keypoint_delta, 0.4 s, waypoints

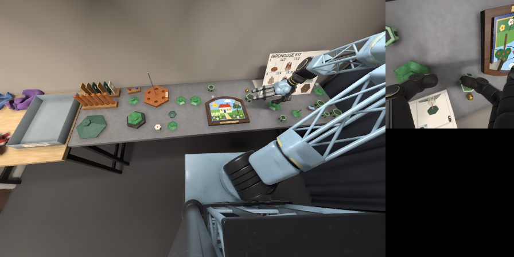R 527 712 580, -23 97 5, -96 -23 17, 45, tips 0 -35 157, 30 123 159, 0 33 160, -30 124 157. Base. Head -2 63. Camera 804, 0 89 45, 100 0 0

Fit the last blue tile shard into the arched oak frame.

R612499483514501496540502569t500500500i500502498m500500500r500500500 B500500500 E501500
